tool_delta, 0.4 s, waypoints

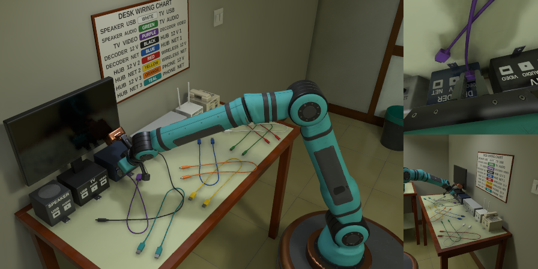R -307 864 1083, -50 79 36, -59 0 -81, 20. Base. Camera 915, 0 54 84, 100 0 0

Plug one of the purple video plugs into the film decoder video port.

R496500503500500500480 B500500500
